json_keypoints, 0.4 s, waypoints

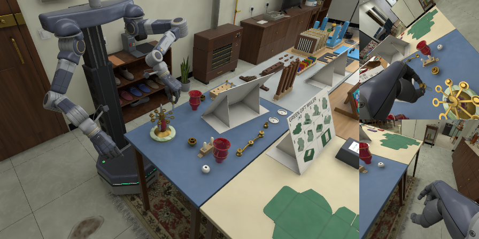R 548 -362 152, 7 40 -91, 98 -20 -1, 24, tips 15 19 124, 15 74 125, 7 44 74, -10 40 66, -21 39 59. L 533 17 230, 2 2 -100, -99 -15 -3, 1, tips 15 -36 124, 16 -59 125, 7 -45 63, -10 -42 56, -22 -42 51. Base. Camera 1230 -719 917, -52 58 -63, 75 66 0
{"right": {"points": [539.6, -409.6, 261.8, 526.4, -357.3, 152.3, 570.0, -366.2, 151.8], "thumb": [14.7, 19.2, 124.3], "index": [15.2, 73.7, 125.1], "middle": [6.5, 43.6, 73.8], "ring": [-10.0, 40.4, 66.0], "little": [-21.1, 39.5, 59.3]}, "left": {"points": [529.9, 14.5, 349.5, 522.1, 15.7, 229.3, 543.1, 18.8, 229.8], "thumb": [15.0, -35.8, 123.7], "index": [15.8, -58.7, 124.5], "middle": [6.8, -45.5, 62.6], "ring": [-10.1, -42.4, 56.1], "little": [-21.8, -41.7, 51.0]}, "base": [0.0, 0.0, 0.000]}

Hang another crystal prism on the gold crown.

{"right": {"points": [539.2, -409.1, 261.8, 526.4, -356.8, 152.3, 569.5, -365.7, 151.9], "thumb": [14.8, 19.2, 124.2], "index": [15.2, 74.3, 124.9], "middle": [6.5, 43.2, 73.7], "ring": [-10.0, 40.5, 65.3], "little": [-20.9, 39.5, 59.4]}, "left": {"points": [530.1, 1.6, 339.3, 523.9, 2.2, 219.1, 543.7, 5.1, 219.7], "thumb": [17.8, -49.7, 118.7], "index": [17.9, -46.5, 120.4], "middle": [6.8, -45.5, 62.5], "ring": [-10.6, -41.9, 56.6], "little": [-21.4, -41.7, 50.9]}, "base": [-0.2, 0.1, 0.000]}
